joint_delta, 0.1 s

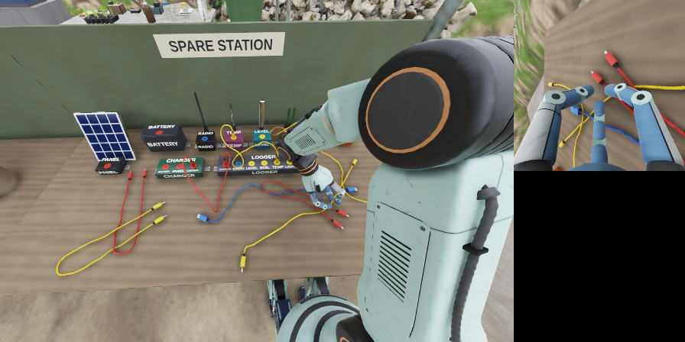R joints -11 19 116 -34 74 -22, 300 -64 48, -40 -59 -69, 39 57 -72, 20, tips 0 -18 147, 16 9 147, -16 9 147. Torso joints 141. Base. Head -3 54. Camera 57 206 582, 58 -3 -81, -5 -100 0

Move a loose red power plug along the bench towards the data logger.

R508499519489480504499i500500500m500500500 E500499
